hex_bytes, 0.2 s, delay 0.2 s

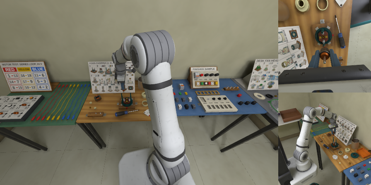R -120 497 559, -1 100 0, 4 0 -100, 28. Base. Camera 710, 0 71 71, 100 0 0

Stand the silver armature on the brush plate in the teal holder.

8037FF9F2800800800FFC800800800
